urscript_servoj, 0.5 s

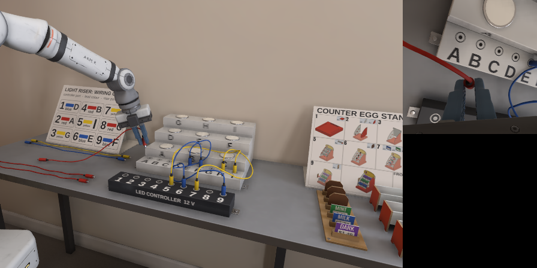R joints -55 18 97 -8 47 -35, 412 457 136, 26 18 -95, 96 6 27, 11. Torso joints 314. Base. Camera 584 -418 427, 4 96 -29, 100 -3 3
servoj([-0.9549, 0.3131, 1.7014, -0.1410, 0.8289, -0.6175])
rq_move(228)
set_torso([0.314])
set_base([0.000, 0.000, 0.0000])

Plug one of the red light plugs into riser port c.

servoj([-0.7820, 0.4148, 1.6556, 0.3485, 0.6206, -0.7446])
rq_move(254)
set_base([0.000, 0.000, -0.0002])
